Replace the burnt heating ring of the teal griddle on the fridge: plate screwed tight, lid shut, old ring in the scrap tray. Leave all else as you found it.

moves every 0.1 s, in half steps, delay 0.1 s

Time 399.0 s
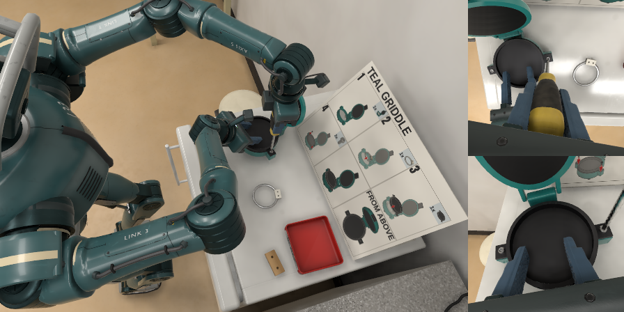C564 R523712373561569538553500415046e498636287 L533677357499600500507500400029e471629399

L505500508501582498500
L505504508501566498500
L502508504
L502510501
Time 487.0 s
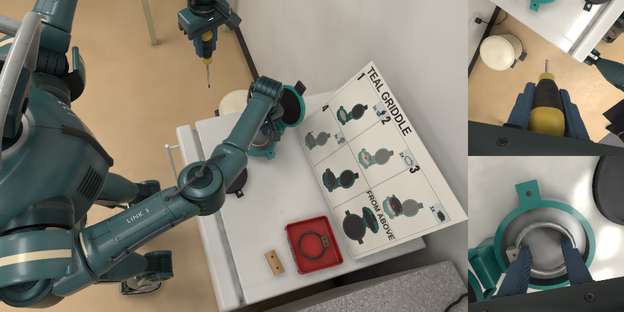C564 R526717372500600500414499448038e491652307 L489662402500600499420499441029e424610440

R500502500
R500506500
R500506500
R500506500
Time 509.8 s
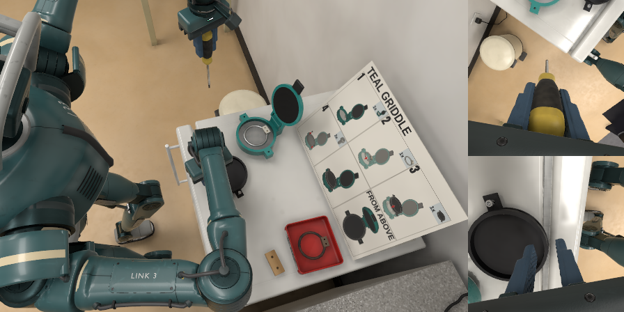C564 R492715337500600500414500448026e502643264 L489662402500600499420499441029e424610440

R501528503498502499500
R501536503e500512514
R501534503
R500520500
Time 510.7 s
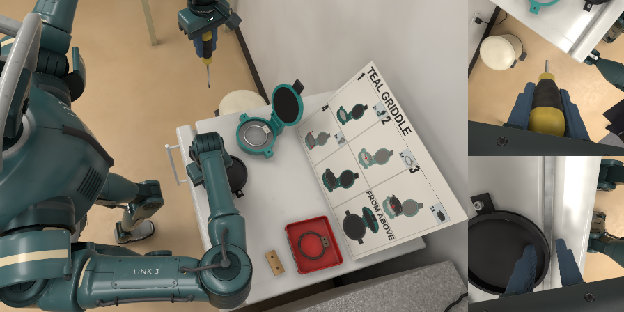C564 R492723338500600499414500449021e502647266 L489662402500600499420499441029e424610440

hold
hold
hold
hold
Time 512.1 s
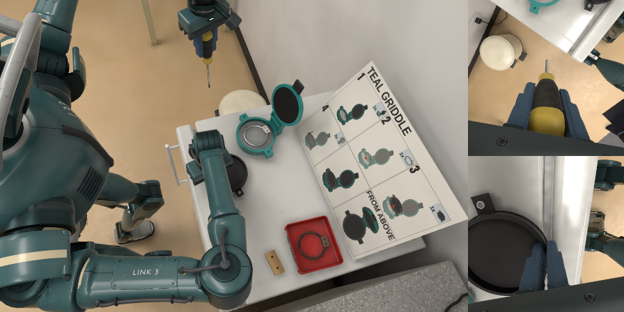C564 R492719338500600499414499449005e502644266 L489662402500600499420499441029e424610440

R500464500
R500480500
hold
hold
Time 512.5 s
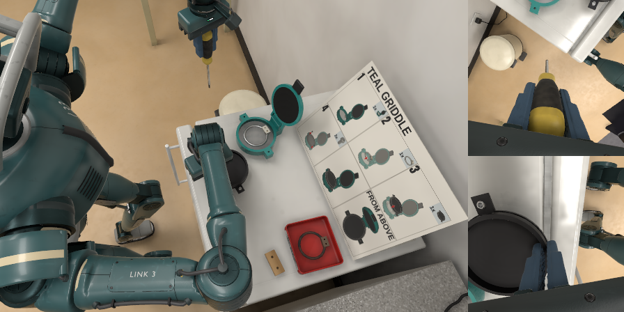C564 R492713338500600499414499449005e502641265 L489662402500600499420499441029e424610440

hold
R506484509
R515470521
R531466545
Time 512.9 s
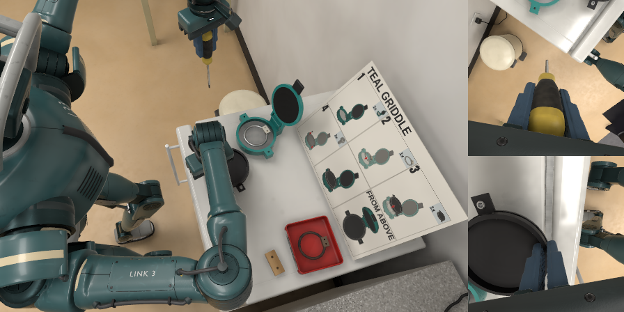C564 R494709340500600499414499449005e502640267 L489662402500600499420499441029e424610440

R545474563
R558486581499500497500
R565496589
R561504585
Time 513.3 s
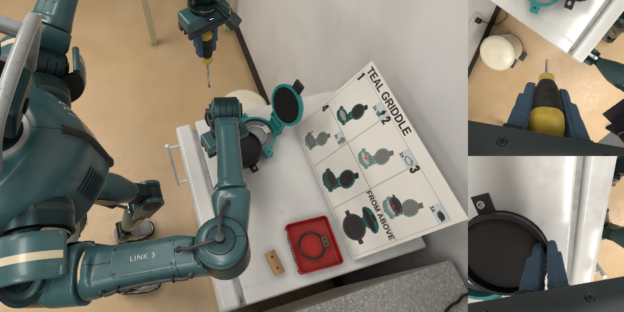C564 R504707355500600498414499449005e500641282 L489662402500600500420499441029e424610440

R552508572502502497500
R538512549
R523514528
R512510512499500497500
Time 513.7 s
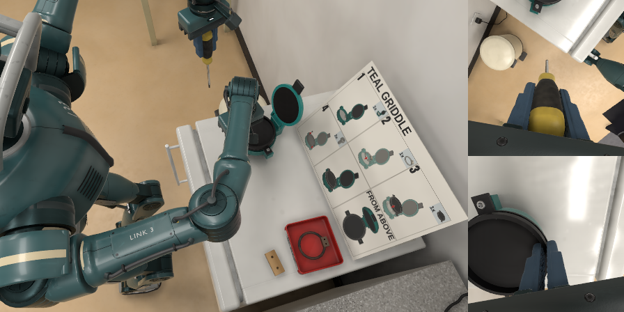C564 R513709366501600498413500450005e497644294 L489662402500600499420499441029e424610440

hold
hold
R500498500
hold
R500502500502500501500
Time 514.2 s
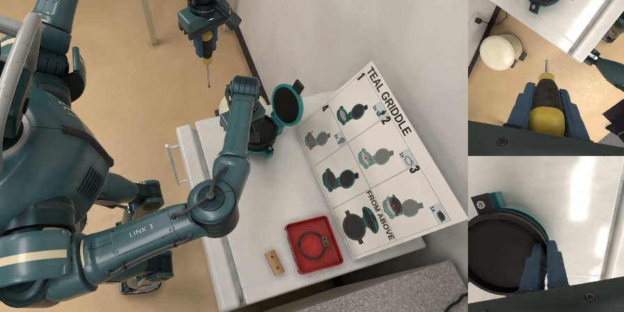C564 R513710367502600498413500450005e497645295 L489662402500600499420499441029e424610440

R500506500
R500510500
R500512500501500498500
R500512500
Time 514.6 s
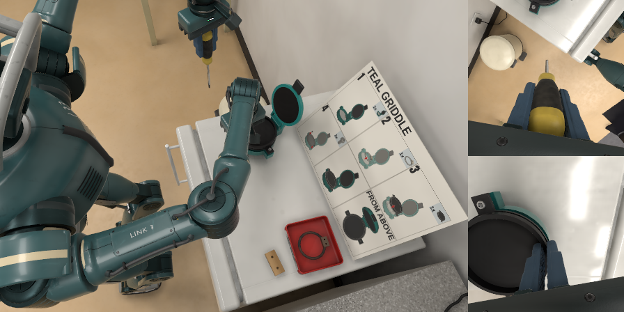C564 R513712367501600499414500450005e497646294 L489662402500600499420499441029e424610440

R501508498
hold
hold
R500500500
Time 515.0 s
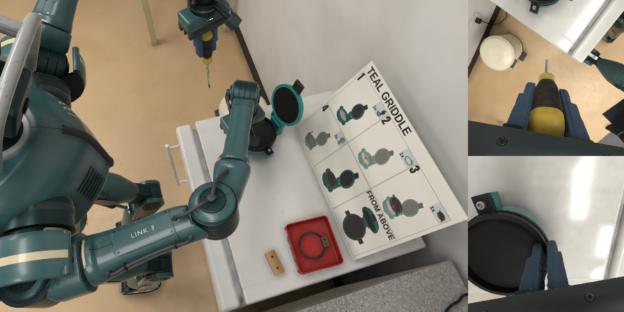C564 R513713367501600499414501450005e497646294 L489662402500600499420499441029e424610440

hold
R500502500500500500540
hold
hold
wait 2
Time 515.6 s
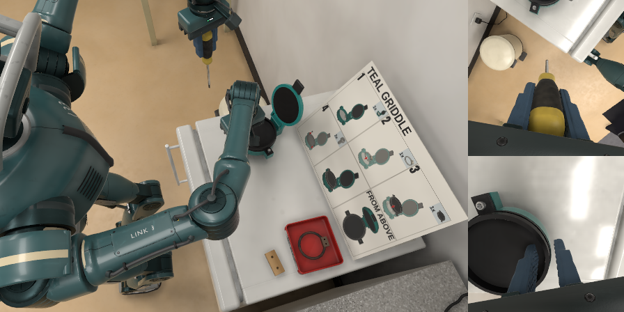C564 R513713367501600499414501450031e497647294 L489662402500600499420499441029e424610440

hold
hold
hold
R500496500
R500486500500498500500
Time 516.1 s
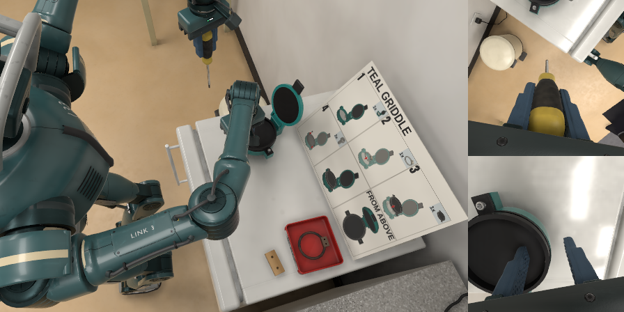C564 R513713367501600499414501450045e497647294 L489662402500600499420499441029e424610440

R502474501501494498500
R503468502504484493500
R505468503506470487500
R509476508508452479500
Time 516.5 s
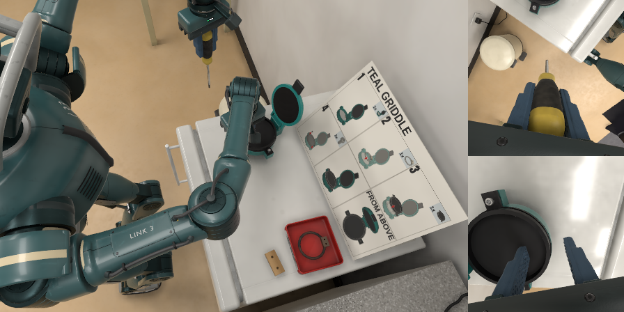C564 R514708367505600501418504443045e498643292 L489662402500600499420499441029e424610440

R513486510509438470500
R515494509506428464500
R516496512502426459500 L503500499
R514496511499426457500e502474482 L510502495
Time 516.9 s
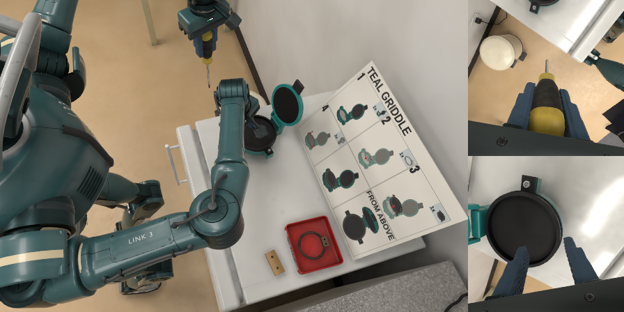C564 R516705369524596513455523414045e499639287 L489662402500600499420499441029e424610440

R514496511494428452500 L523506489500502500500
R515494509489430449500 L537510483
R514494511487434449500 L546514479500504500500
R513498510483440452500 L551516478
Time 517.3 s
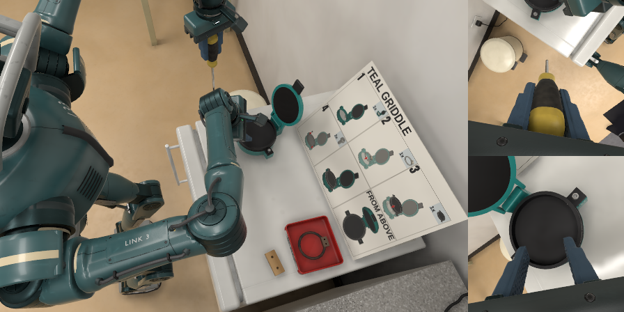C564 R519704371546585526513523404045e498634285 L495663399499600499419499441029e431610436

R511502509483448454500 L554516477501504498500
R507512507487464464500 L555516475
R506520506490478475500 L554516474500504500500
R502524504494488487500 L551518475
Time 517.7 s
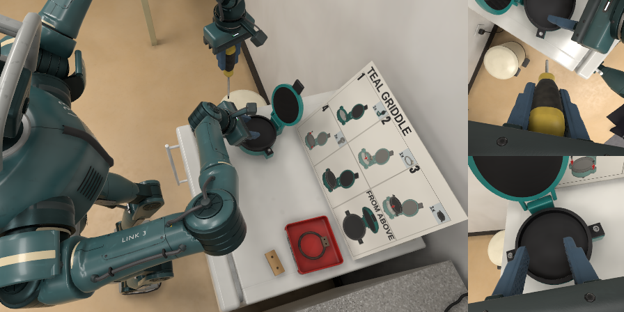C564 R521705373559572536548504412045e498633287 L506667394499600500418499443029e441610430

R502522501 L546520479498504499500
R499514497 L537524483
L526526488
L515524495
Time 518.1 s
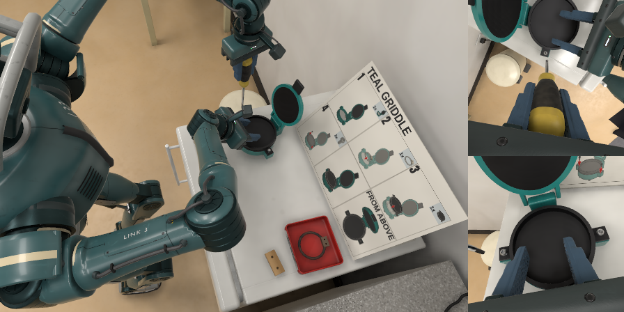C564 R521709373561571537551500414045e498634287 L515671390499600499416499445029e449613425

R500500500 L506520499
hold
hold
hold
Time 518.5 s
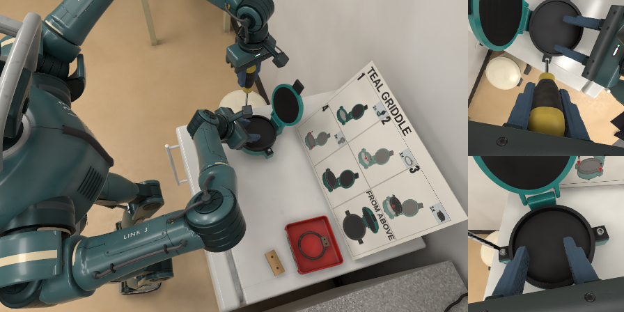C564 R521709373561571537551500414045e498634287 L516675389500600499416499445029e449614425

R500502500
R499510502 L500500500
R499520502
R500524500
R501524498
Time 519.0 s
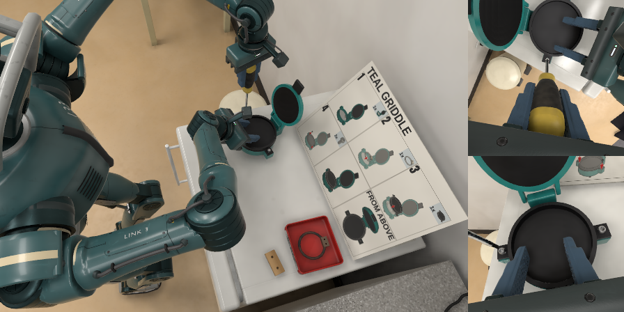C564 R521712374561571537551500414045e498636288 L516675389500600499416499445029e449614425

R499524497
hold
hold
R499524497497500505500
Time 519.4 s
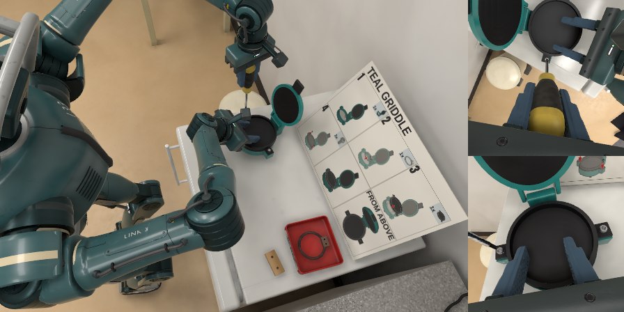C564 R522712374562569537551500414045e498637288 L516675389500600499416499445029e449614425

hold
hold
L502506501502490501500
L500512500503482499500
L501514498503486499500
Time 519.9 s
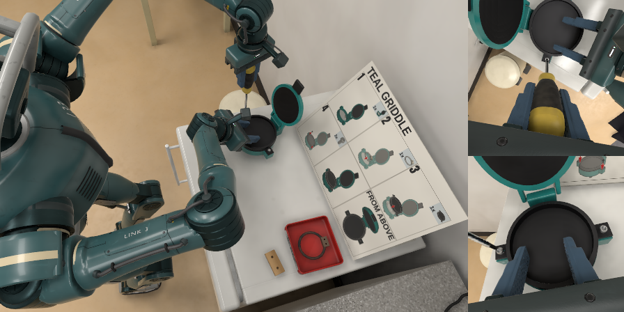C564 R522712374562569537551500414045e498637288 L515676389500600500420500440029e449614425

R498522496 L503510499
L503512499
L502512501499508502500
R498520499 L505510503500548500500
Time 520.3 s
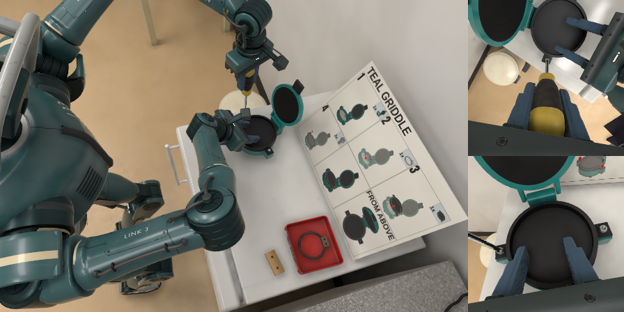C564 R521712374562569537551500414045e498637288 L515678389500600501418500443029e450614425

L507508504500590500500e504512505
L510508504500614500500
R499520497 L510508504500620500500
L509508501500620500500
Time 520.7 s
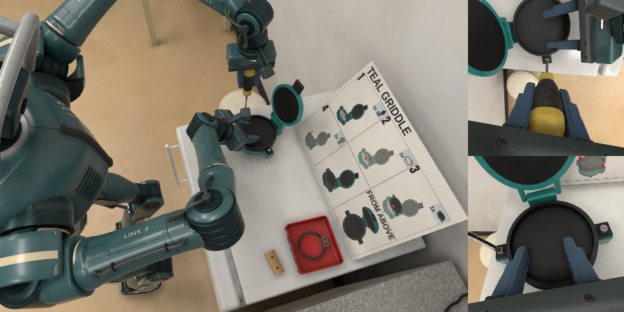C564 R521712374562569537551500414045e498637288 L517678389500600501400500508029e451617426

L507508500500620500500
L508508498502620501500
L507508497502620501500
L505508496502620501500e507514500
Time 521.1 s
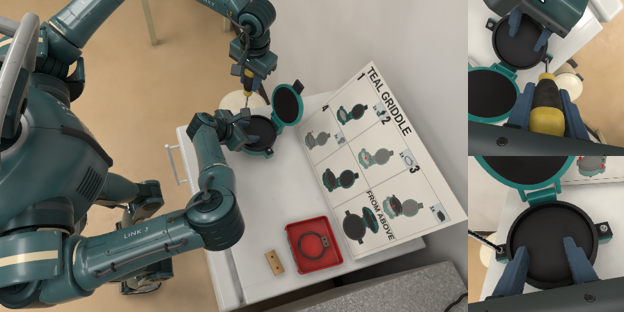C564 R521712374562569537551500414045e498637288 L518678388501600500441500581029e453622426

L504508498502620501500e506512501
L502508497501620503500e507514500
L501508498501620503500e506516501
L499508497502620501500e503514502
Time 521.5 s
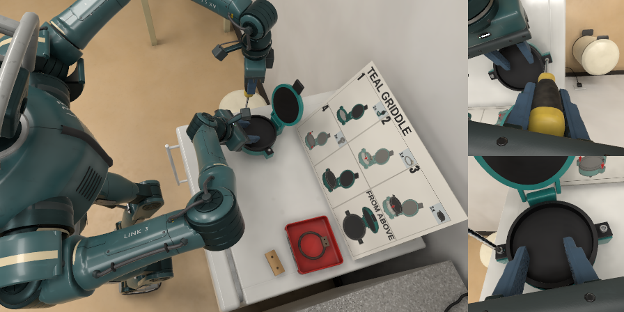C564 R521712374562569537551500414045e498637288 L518678387500600499532500595029e454624427

L497508498503620502500
L496508500503620502500
L494508501503620502500
L496508502502620501500
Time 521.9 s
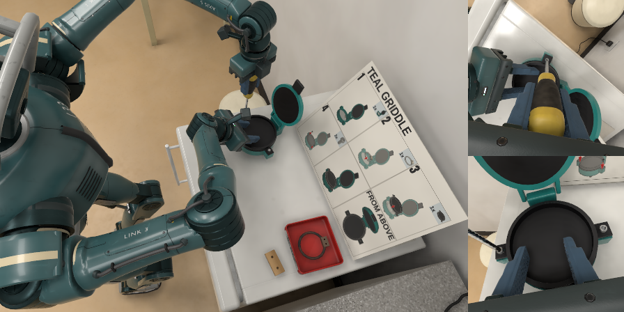C564 R521712374562569537551500414045e498637288 L517678386500600499588500547029e454627427

L495508504503620499500
L495508504503620499500e499508506
L496508507503620499500e496506507
L497508508504620500500e501508503
